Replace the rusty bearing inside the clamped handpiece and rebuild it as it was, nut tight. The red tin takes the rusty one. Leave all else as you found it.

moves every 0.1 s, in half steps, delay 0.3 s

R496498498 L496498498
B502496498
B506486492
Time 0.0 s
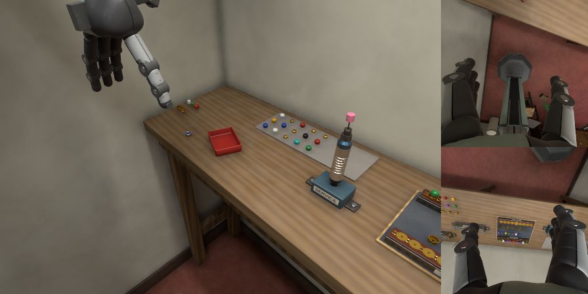C538 R561547275500600500421500561126t500425645i523574647m500574647r477574647e523451213 L460546354500600500580500440126t500576645i523426647m500426647r477426647e390453370

B511473485
B516462479
B519452474
B521447470
R500498496 L500498496 B522446469
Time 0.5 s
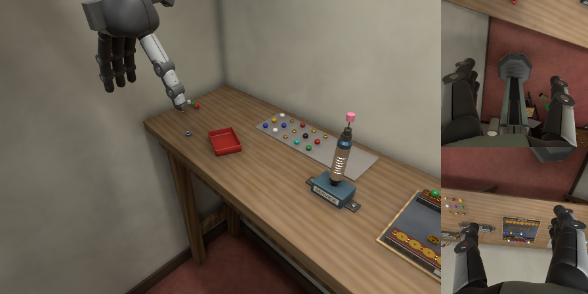C538 R567546268500600500423500564126t500425645i523574647m500574647r477574647e528451208 L470545351501600500578499437126t500576645i523426647m500426647r477426647e399453368

B521449471
B518456475
B513466481
L489498505 B509477487
hold
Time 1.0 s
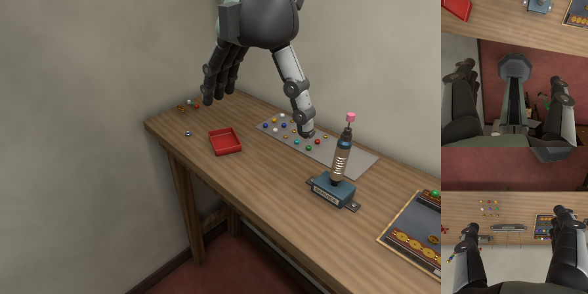C538 R600548239499600501431499572126t500425645i523574647m500574647r477574647e552451185 L512546331500600500570501429126t500576645i523426647m500426647r477426647e440453358

hold
hold
hold
hold
hold
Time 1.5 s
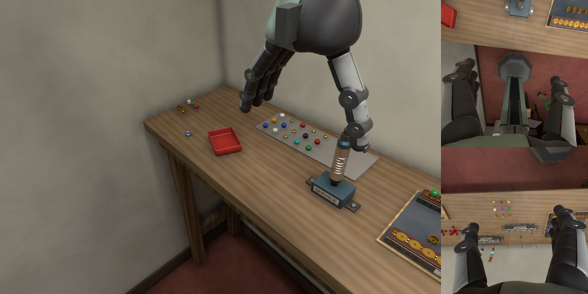C538 R606547231500600501433499574126t500425645i523574647m500574647r477574647e559450176 L521546326500600500568500427126t500576645i523426647m500426647r477426647e454453354

hold
hold
hold
hold
hold
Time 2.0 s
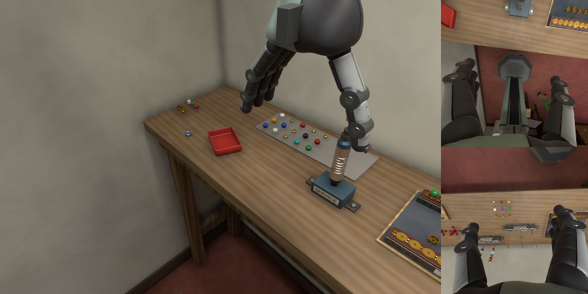C538 R607547230499600501433499574126t500425645i523574647m500574647r477574647e559451176 L522546326500600500568500427126t500576645i523426647m500426647r477426647e455453353

Li500496498r500496498
Li500487494r500487494
Li500482490r500482490
Li500476485r500476485
Li500484489r500484489
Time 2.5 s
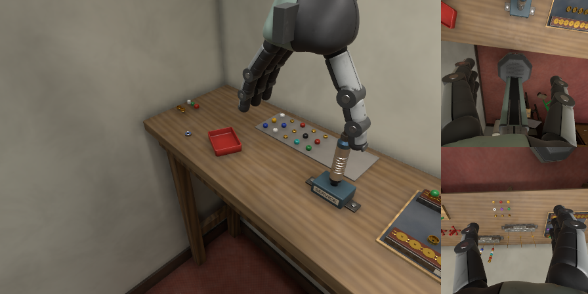C538 R607547231500600500433499574126t500425645i523574647m500574647r477574647e559451176 L521546326500600500568500427126t500576645i523424646m500426647r477424646e455453353

Li500489491r500489491
hold
hold
L505498506500504500500t500498500m500502500
L516496514500510500500t500495500m500505500
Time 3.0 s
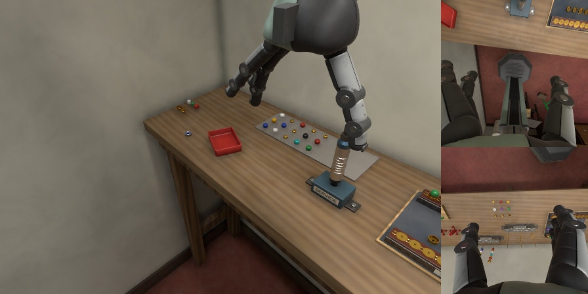C538 R606547231500600500433499574126t500425645i523574647m500574647r477574647e559451176 L521546326500600500568500427126t500576645i523400631m500426647r477400631e455453353

L533492528500520500500t500492500m500508500
L549490543500528500500t500490500m500510500
L565488555500536498500t500489500m500510500
L573490560500540498500t500491500m500510500
L575500562500548498500t500493500m500511500
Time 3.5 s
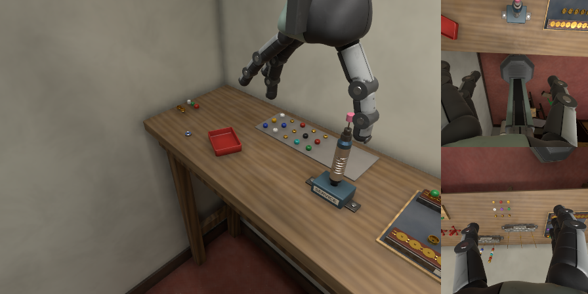C538 R606547231500600500433499574126t500425645i523574647m500574647r477574647e559451176 L527545331500600500560500420119t500570645i523398629m500433647r477398629e457453352

L571518560500554500500t500494500m500511500
L554550546502556498500t500494500m500511500
L533576528502554498500t500493499m500511500
L512584515502546498500t500493499m500511500
L498574504500534498500t500492499m500512500
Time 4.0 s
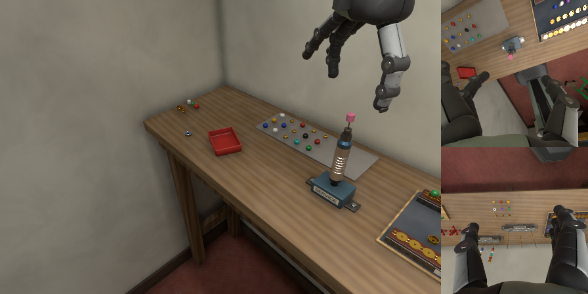C538 R607547231500600500433499574126t500425645i523574647m500574647r477574647e559451176 L547547347499600499520500402091t500558646i523398629m500449647r477398629e471456341

L494552499500522498500t500492500m500512500
L496532498502514498500t500491500m500505500
L496514498t500491500m500505500
Lt500491500
Lt500491500
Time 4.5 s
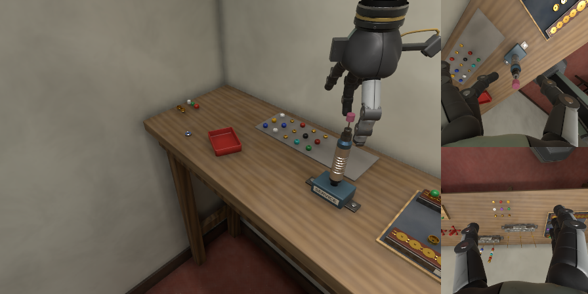C538 R606547231500600500433500574126t500425645i523574647m500574647r477574647e559450176 L550565350500600500487500401065t500548645i523398629m500465647r477398629e477466340

Lt500498500
Lt500493499i500501501m500513497r500501501
Lt500499500i500499500m500501500r500499500
L494498499t500496500
Lt500496500
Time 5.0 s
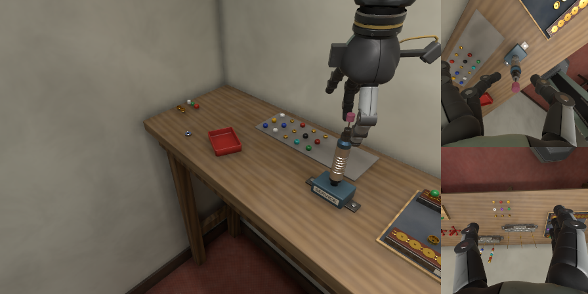C538 R607547231500600501433499574126t500425645i523574647m500574647r477574647e559451176 L550566350500600500485500401052t500538645i523398629m500469647r477398629e477466340

Li500501501m500497500r500501501
hold
Lt500499500
hold
L496500498500502500500t500497500m500504500
L494506499500506500500t500493500m500507500
L492512499500510500500t500490500
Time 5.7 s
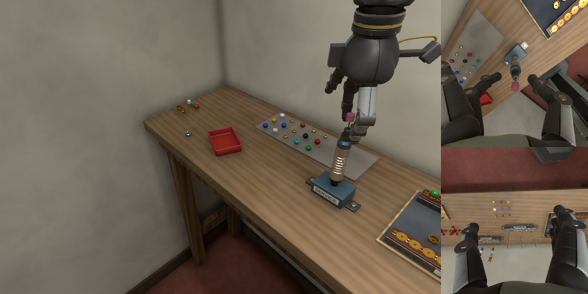C538 R607547231500600500433499574126t500425645i523574647m500574647r477574647e559451176 L550566350500600500485500401046t500533645i523397629m500469647r477397629e477466341

L492514499498514500500t500495500m500505500
L492514499498514500500t500495500m500505500
L492514499500512500500m500504499
L494510501t500492498i500502502m500512497r500502502
L496502500500504500500t500498500i500501500m500502500r500501500
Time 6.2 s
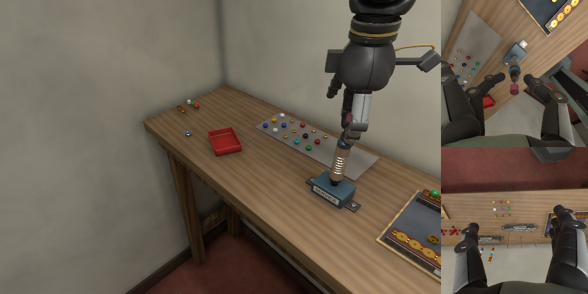C538 R607547231500600500433499574126t500425645i523574647m500574647r477574647e559451176 L549569349500600500477500403031t500525645i523397629m500476647r477397629e477467341

Lt500496500m500503501
Lt500497501i500499499m500501502r500499499
Lm500503501
Lt500496500m500505500
Lt500495500m500506500
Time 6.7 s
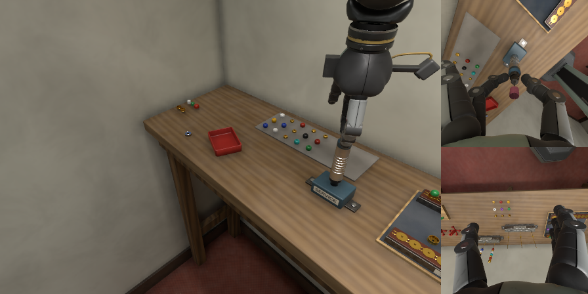C538 R607547231500600500433499574126t500425645i523574647m500574647r477574647e559450176 L549571349500600500472500404021t500521644i523400632m500482646r477400632e478467341

Lt500495500m500501500
L496498498500490500500t500496499m500508497
L496500498500472500500t500489495i500501501m500520491r500501501
L496500500500454500500t500482491i500504503m500532483r500504503
L496498500500440500500t500480490i500507505m500533481r500507505
L498496500500426498500t500479490i500507505m500532482r500507505
L500496500500414498500i500507505r500507505
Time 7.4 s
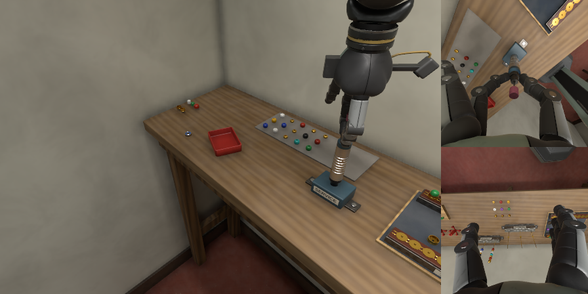C538 R607547231500600501433499574126t500425645i523574647m500574647r477574647e559451176 L549571349500600500481500402012t500516645i523400631m500486647r477400631e477468342

L502496500500410500500i500507504r500507504
L502496502500408500500i500507504m500530483r500507504
L500496504500428500500i500507504r500507504
L500496504500466500500i500507504r500507504
Li500507504r500507504
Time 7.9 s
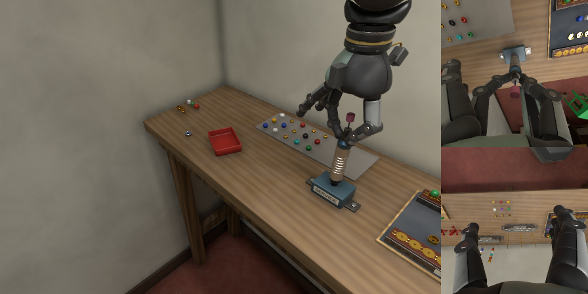C538 R606547231500600501433499574126t500425645i523574647m500574647r477574647e559451176 L548571349500600500550500413008t500515644i523410638m500489646r477410638e477473345

L499496506502498498500i500507503r500507503
hold
hold
L501496506500452500500t500481491m500527485
L501496506500404500500t500482492m500526487
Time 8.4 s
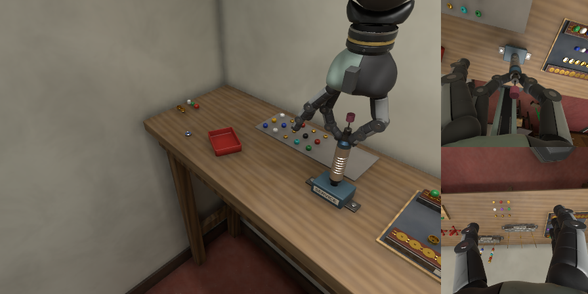C538 R607547231500600501433499574126t500425645i523574647m500574647r477574647e559450176 L548571348499600500575500434008t500515644i523420644m500489646r477420644e477476346

L499496506502386498500t500483492m500524488
L497496508502382500500t500484493e504512500
L495496509500384500500t500485493m500523489e504500496
L495496509502382500500m500522489e502496496
L493496509502382500500e506502495
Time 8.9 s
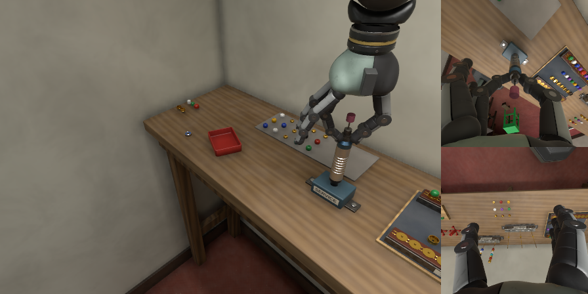C538 R607547231500600501433499574126t500425645i523574647m500574647r477574647e559450176 L549571348500600500599500485009t500515644i523423645m500488646r477423645e477480347

L491496507500384500500m500522490e504502498
L489496507500382500500t500486493m500521490e502498498
L489496505500382502500e504502496
L489496505502384502500t500485494e506508495
L486496504502382502500e502504498
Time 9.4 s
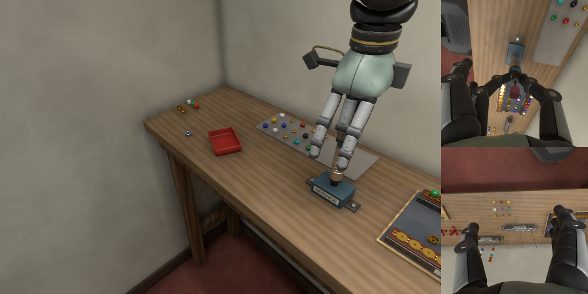C538 R607547231500600500433499574126t500425645i523574647m500574647r477574647e559450176 L550571348500600499559500581009t500515645i523423645m500488646r477423645e477480347

L486496502500382502500e504502496
L486496502500382502500e502500496
L486496500500384500500e506500495
L488496497500384500500e504500496
L489496495498384502500e505504493
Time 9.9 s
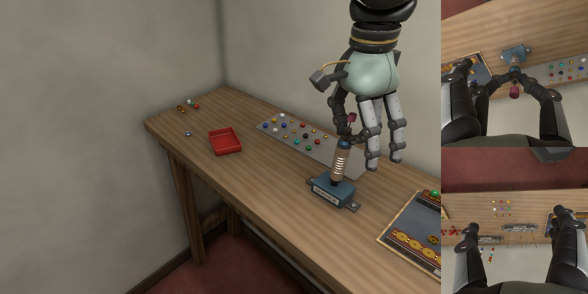C538 R607547231500600500433499574126t500425645i523574647m500574647r477574647e559450176 L550571349500600500455500589010t500515645i523423645m500488647r477423645e477480347

L489496493498382502500e507506493
L491496493500384500500e506504495
L493496493500386500500e507502493
L495496493498386500500e507506493
L497496494498392500500t500490496m500518493e506516497
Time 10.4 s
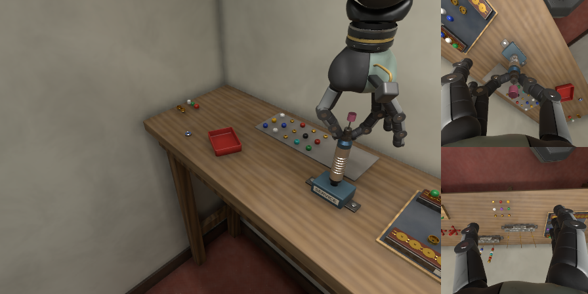C538 R607547231500600500433499574126t500425645i523574647m500574647r477574647e559450176 L549571350500600500400500500009t500514644i523423645m500487647r477423645e477480348

L497496494500434500500t500497499m500506498
L500496496500486500500t500500499m500499500
L500498496500546500500t500501500
L500498496500594500500
L498498498500614500500t500501500m500500499e504474485
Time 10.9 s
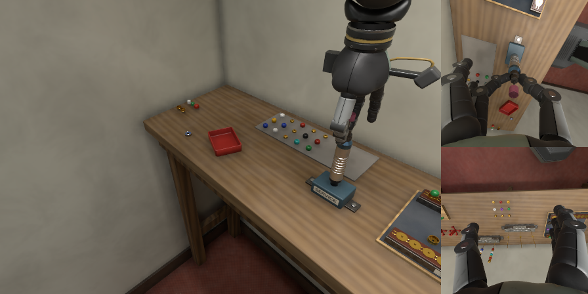C538 R606547231500600500433499574126t500425645i523574647m500574647r477574647e559451176 L548571350500600500440500420010t500514645i523423645m500487647r477423645e476481348

L496496500500620500500t500503499i500498499m500498499r500498499
L494496501498618500500t500507500i500491495m500494499r500491495
L494498501498616500500t500508500i500486493r500486493e502474484
L496498500500620498500t500504500i500482490m500497500r500482490
L496498500500618498500t500501500i500487492r500487492
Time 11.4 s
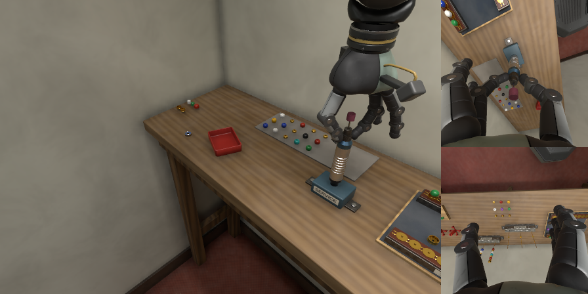C538 R607547231500600500433499574126t500425645i523574647m500574647r477574647e559450176 L549571349500600500403500476015t500516645i523423645m500483647r477423645e477476346

L496498500500616500500i500489492m500501500r500489492
L496498500500618500500e509474473
L498498500500616500500i500495496r500495496
L496498498500612500500e505496489
L496498498500610498500e502508502
